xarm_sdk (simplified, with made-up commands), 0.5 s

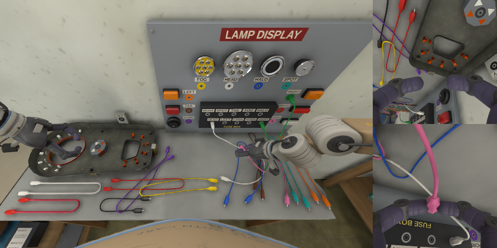R 381 -228 953, 49 23 -84, -42 91 1, 8, tips 0 -15 130, 0 10 129. L 331 342 1075, 22 -38 -90, 87 50 0, 26, tips 0 22 130, 0 -21 131. Base. Head 0 50. Camera 92 1 1469, 64 0 -77, 0 -100 0
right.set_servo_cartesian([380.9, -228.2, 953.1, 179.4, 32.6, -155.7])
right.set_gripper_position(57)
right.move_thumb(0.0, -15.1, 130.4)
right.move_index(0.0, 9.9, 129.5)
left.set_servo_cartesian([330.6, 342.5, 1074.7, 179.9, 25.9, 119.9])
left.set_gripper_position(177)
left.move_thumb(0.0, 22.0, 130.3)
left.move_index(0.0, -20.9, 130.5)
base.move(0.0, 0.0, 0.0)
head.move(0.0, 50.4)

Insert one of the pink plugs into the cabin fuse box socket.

right.set_servo_cartesian([446.0, -230.4, 956.7, 181.7, 38.9, -176.9])
right.set_gripper_position(0)
right.move_thumb(0.0, -0.1, 120.4)
right.move_index(0.0, -9.1, 117.6)
left.set_servo_cartesian([330.7, 342.7, 1074.5, 179.9, 25.9, 119.9])
left.set_gripper_position(176)
left.move_thumb(0.0, 22.0, 130.2)
left.move_index(0.0, -20.9, 130.2)
